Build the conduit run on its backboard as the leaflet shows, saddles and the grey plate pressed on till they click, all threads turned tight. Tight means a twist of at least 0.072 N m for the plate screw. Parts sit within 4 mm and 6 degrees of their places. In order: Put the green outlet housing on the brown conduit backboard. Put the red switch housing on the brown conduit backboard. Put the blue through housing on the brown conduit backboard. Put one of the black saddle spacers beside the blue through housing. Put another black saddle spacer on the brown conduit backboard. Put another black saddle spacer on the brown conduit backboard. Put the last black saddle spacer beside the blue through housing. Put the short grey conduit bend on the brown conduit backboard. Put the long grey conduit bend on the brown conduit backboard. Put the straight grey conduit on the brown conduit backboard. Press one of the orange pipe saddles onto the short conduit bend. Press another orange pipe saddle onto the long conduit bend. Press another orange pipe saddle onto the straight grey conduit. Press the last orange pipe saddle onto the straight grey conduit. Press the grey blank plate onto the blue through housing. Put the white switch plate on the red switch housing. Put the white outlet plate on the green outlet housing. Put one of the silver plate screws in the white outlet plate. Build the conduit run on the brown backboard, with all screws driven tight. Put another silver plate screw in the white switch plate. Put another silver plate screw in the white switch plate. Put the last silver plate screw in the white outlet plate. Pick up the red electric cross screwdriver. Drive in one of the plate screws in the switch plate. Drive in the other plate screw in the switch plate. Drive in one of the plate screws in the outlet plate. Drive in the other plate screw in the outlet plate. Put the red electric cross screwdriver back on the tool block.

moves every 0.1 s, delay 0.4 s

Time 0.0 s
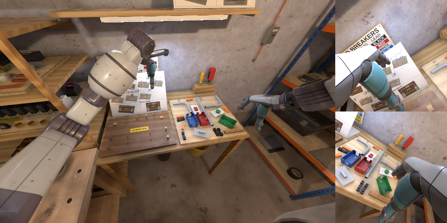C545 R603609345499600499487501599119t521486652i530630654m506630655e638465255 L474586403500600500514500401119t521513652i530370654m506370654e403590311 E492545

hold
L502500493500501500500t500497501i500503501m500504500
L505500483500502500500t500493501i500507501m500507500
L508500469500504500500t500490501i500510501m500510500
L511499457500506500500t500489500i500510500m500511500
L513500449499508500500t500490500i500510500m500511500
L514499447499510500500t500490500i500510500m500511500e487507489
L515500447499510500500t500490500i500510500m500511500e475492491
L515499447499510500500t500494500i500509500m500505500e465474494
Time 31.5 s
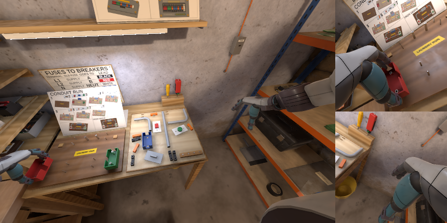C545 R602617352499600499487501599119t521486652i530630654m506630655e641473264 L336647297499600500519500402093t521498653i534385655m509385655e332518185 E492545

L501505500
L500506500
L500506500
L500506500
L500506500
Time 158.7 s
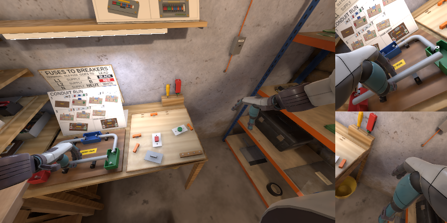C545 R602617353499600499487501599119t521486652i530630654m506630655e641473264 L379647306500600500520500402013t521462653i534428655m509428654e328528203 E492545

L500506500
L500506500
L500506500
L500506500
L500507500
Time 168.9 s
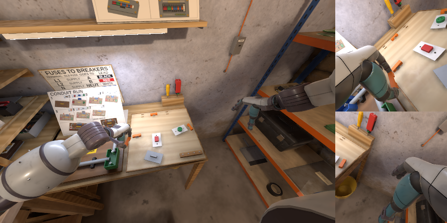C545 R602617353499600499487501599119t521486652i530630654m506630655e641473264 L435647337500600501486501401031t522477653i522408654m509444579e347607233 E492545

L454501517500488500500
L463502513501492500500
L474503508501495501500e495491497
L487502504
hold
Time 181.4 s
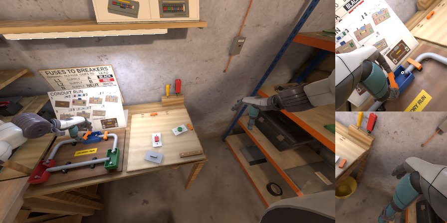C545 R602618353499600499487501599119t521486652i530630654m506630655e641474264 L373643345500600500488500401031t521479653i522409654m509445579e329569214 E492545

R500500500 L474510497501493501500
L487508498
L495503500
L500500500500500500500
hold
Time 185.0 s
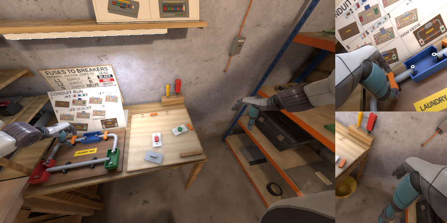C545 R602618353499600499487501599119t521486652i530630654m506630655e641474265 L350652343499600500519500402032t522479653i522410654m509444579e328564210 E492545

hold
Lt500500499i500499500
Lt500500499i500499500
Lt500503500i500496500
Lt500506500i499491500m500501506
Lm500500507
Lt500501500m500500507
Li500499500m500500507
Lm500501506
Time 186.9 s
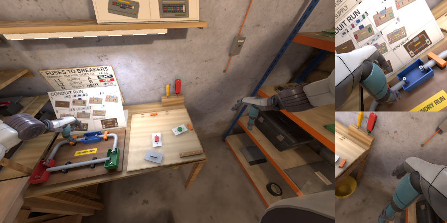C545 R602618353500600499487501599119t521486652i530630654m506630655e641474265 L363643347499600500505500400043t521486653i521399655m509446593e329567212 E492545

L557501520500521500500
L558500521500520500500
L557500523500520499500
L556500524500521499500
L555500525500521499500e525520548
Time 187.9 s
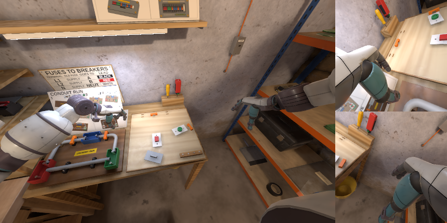C545 R602618353500600499487501599119t521486652i530630654m506630655e641473265 L421643368499600500438500422043t521486653i521399655m509446593e347599249 E492545

L549500536500521500500
L548501538500520500500
L546504538500519500500
L544507538500516500500
L538510533501512500500
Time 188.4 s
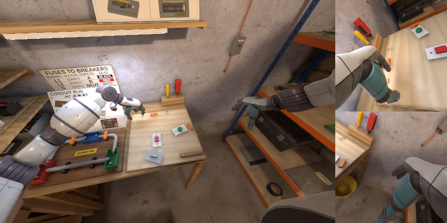C545 R602618353500600499487501599119t521486652i530630654m506630655e641473265 L447643384500600500414500449043t521486653i521399655m509446593e365605275 E492545

L527513523501507500500
L514513513501504500500
hold
R499499499
L499500500
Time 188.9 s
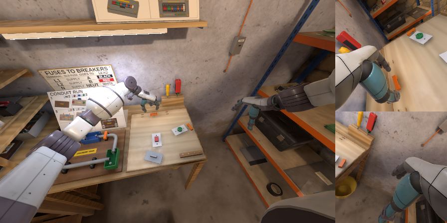C545 R602618353500600499487501599119t521486652i530630654m506630655e641473264 L468646402500600499403500476043t521486653i521399655m509446593e390604299 E492545

L500501500
hold
hold
L499507499500499500500
L499514499
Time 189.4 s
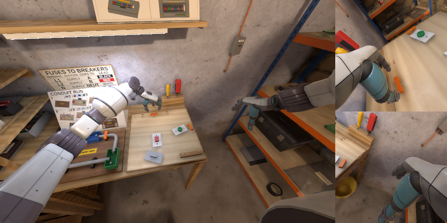C545 R602617353500600499487501599119t521486652i530630654m506630655e641474264 L471649404500600500402500478043t521486653i521399655m509446593e396604303 E492545

L499521499e501505496
L500520500
L500518500
L500515499
L500509500
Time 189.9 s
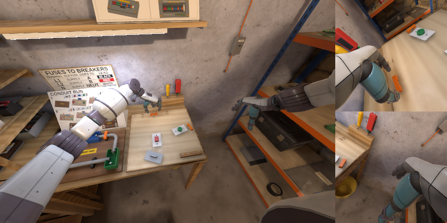C545 R602618353499600499487501599119t521486652i530630654m506630655e641474264 L471652404500600500403500477043t521486653i521399655m509446593e396605302 E492545

hold
hold
hold
Lt500496500i500503500
Lt500493500i500507500
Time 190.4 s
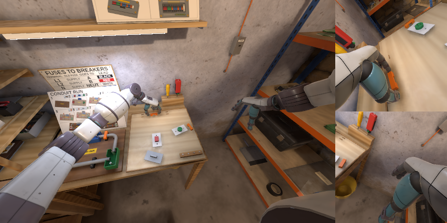C545 R602618353499600499487501599119t521486652i530630654m506630655e641474264 L470659404500600500403500477043t521486653i521399655m509446593e397607301 E492545

Lt500490500i501510500
Lt500489500i501511500
Lt500499500i500502500
Lt501489498i501512498m500500497
Lt502477496i503523495m500501496
Lt502471494i504529493
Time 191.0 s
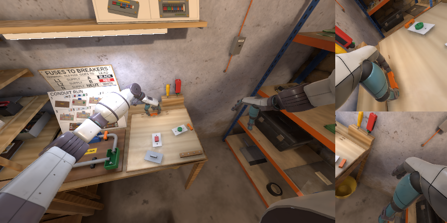C545 R602618353499600499487501599119t521486652i530630654m506630655e641474264 L470660404500600500403500477033t522479653i522406655m509446593e397607301 E492545

Lm500500496
Lt503469492i505531492m500500496
Lm500500496
Lm500500496
hold
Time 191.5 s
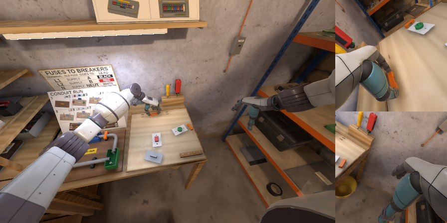C545 R602618353499600499487501599119t521486652i530630654m506630655e641474264 L470660404500600500403500477030t521478653i522408654m509446589e397607301 E492545

L500498500t502469493m500500496
L500489500
L499478499m500499497
L493468494500498500500
L485466486500495500500
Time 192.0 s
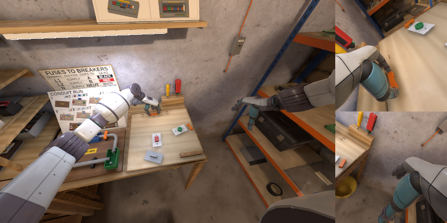C545 R602618353499600499487501599119t521486652i530630654m506630655e641474264 L470660404500600500403500477030t522477653i522408655m509446583e397607301 E492545

L473472476500490500500t503469493m500499499
L464481466500486500500
L458490460499483499500e447502454
L457495460499482499500
L457499460499482499500
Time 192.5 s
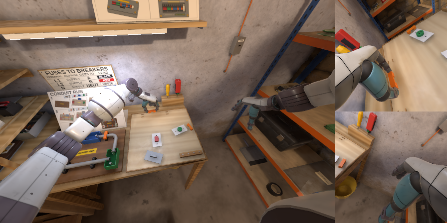C545 R602618353499600499487501599119t521486652i530630654m506630655e641474264 L466647400500600501404500472030t521477653i522408655m509445580e391605299 E492545

L458501459499482500500
L458500460500482500500
L458500460500482500500
L457501460499482500500
L457501460499482500500
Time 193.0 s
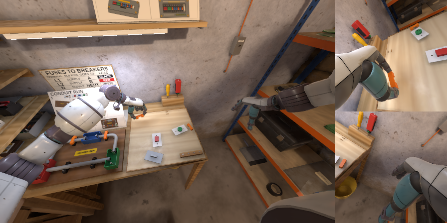C545 R602618353499600499487501599119t521486652i530630654m506630655e642474264 L446643381500600501416500445031t521477653i522408655m509444579e367605277 E492545

L458500460500482500500
L458500459500482500500
L458501459499482500500
L458501460499482500500
L458501460499482500500
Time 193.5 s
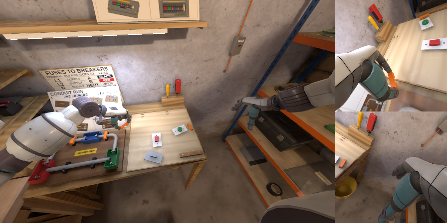C545 R602618353499600499487501599119t521486652i530630654m506630655e642474264 L425643361500600501438500421031t521477653i522408655m509444579e348600250 E492545

L457500460500482500500
L457501460500482500500
L457501459499482500500
L458500459499482500500
L458499460499482500500
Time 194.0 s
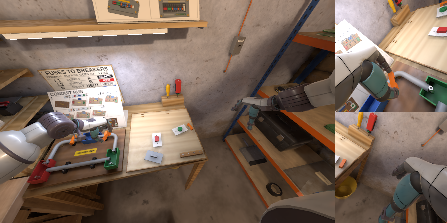C545 R602618353499600499487501599119t521486652i530630654m506630655e642474264 L403643340500600500466500406031t521477653i522408655m509444579e334583222 E492545

L458500460499482500500e502417486
L458502461499482500500t504469492e505429486
L459504461500484500500
L462506463500488500500
L470510471499493500500
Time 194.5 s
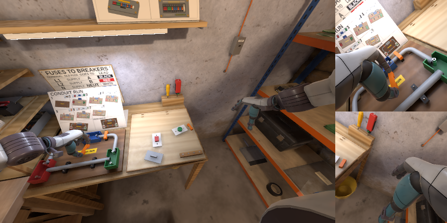C545 R602618353499600499487501599119t521486652i530630654m506630655e641474264 L382643320500600500497500400031t521477653i522408655m509444579e327545205 E492545

L480511482499496500500
L491509492
L497503498
hold
hold
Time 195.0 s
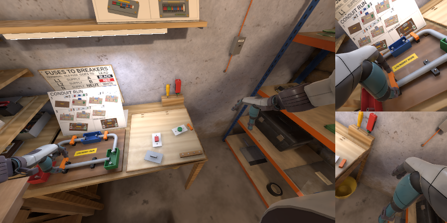C545 R602618353499600499487501599119t521486652i530630654m506630655e641474265 L364646303500600500518500402031t522477653i522408655m509444579e330518198 E492545

hold
L500501500
L499503502
L499505503501500501500
L499506502
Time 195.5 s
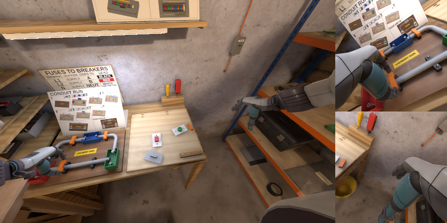C545 R602618352499600499487501599119t521486652i530630654m506630655e641474264 L362647302500600500519500402030t523477653i522408655m509444579e330518197 E492545

L500506500
L500506500
L500506500
L500506500
L500505500
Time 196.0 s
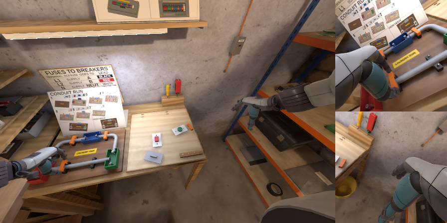C545 R602618352499600499487501599119t521486652i530630654m506630655e641474264 L362649302499600501519501402030t523477653i522408655m509444579e330520197 E492545

L500505500
L500507500
L500508500
L500510500
L500512500
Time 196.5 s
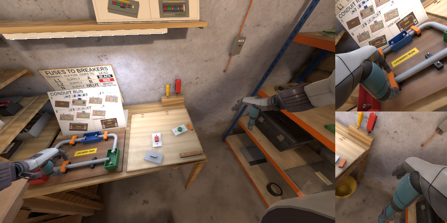C545 R602618353499600499487501599119t521486652i530630654m506630655e641474264 L362652303499600501519501402031t522477653i522408654m509444579e329523197 E492545

R499500501 L499501501t501469493
hold
hold
L500500500
hold
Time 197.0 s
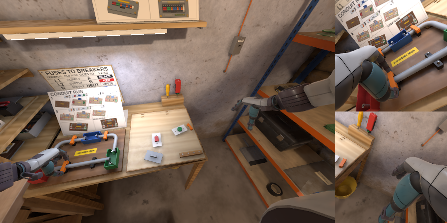C545 R602618353499600499487501599119t521486652i530630654m506630655e641474265 L362653303499600501519501402031t522478653i522408654m509444579e329524198 E492545

hold
Lt501472494i503525494
Lt500488498i501511498
Lt500501500i501500500
L500500499i500499500
hold
Lt500501500i499500500
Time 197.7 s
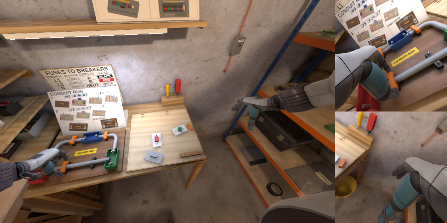C545 R602618352499600499487501599119t521486652i530630654m506630655e641474264 L362652303499600501519501402031t522479653i522409654m509444579e329524197 E492545

Lt500502500i500499500
Lt500506500i500495500m500501503
Li500491500m500501507
Li500493500m500500507
Lt500501500i500497500m500500508
Lt499499500m500500507
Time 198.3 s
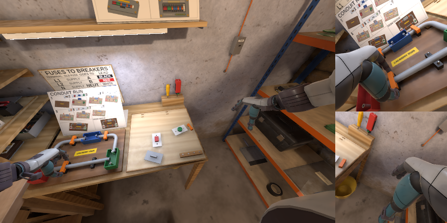C545 R602618352499600499487501599119t521486652i530630654m506630655e641474264 L362652302499600501519501402036t522482653i522405654m509444579e329523197 E492545

Lt499499500i500501500
L501491501m500500503
L503481501
R500500500 L516476507
L533479513500499500500
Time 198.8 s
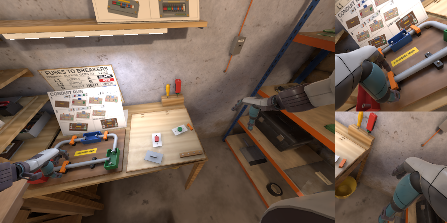C545 R602618352499600499487501599119t521486652i530630654m506630655e641474264 L362652302499600501519501402043t522486653i522398654m509445591e329523197 E492545

L548486519
L552492521500498500500
L554497522500498500500
L554499522500497500500
L555500522
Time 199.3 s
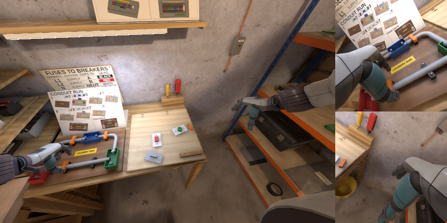C545 R602618353499600499487501599119t521486652i530630654m506630655e641474265 L371644306499600501519501402043t521485653i522399654m509445593e329521198 E492545

L555500522500498500500
L555500522500498500500
L555500522500497500500
L556501522
L555501522500498501500e536572551
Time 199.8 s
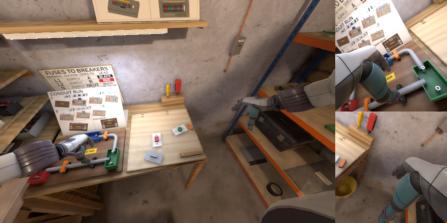C545 R602618352500600499487501599119t521486652i530630654m506630655e641474264 L398642316500600501523501403043t521485653i522399654m509445593e327554206 E492545

L555500522500497501500e540563554
L555500522e544555555
L555501522500498501500e547549554
L555501522500498501500e549542552
L555499522501497500500e551535551
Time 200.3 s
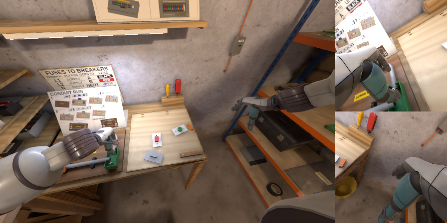C545 R602618353500600499487501599119t521486652i530630654m506630655e641474265 L425643327500600500528500404043t521485653i522399654m509445593e340596227 E492545

L555500521500497500500e552529548
L554501521e553525546
L554499522500498500500e553519544
L554501521500498500500e553516541
L555499522501497500500e554511538
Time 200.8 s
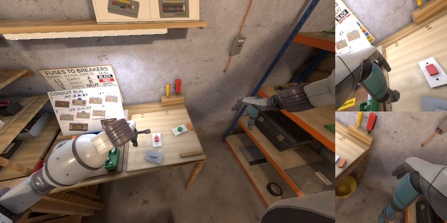C545 R602618353500600499487501599119t521486652i530630654m506630655e641473264 L453642338500600501532501405043t521485653i522399654m509445593e363619253 E492545

L555500521501497500500e554508535
L555500521e554505533
L554501521500498501500e553504530
L554500522501498500500e554501528
L554499522501497500500e553497525
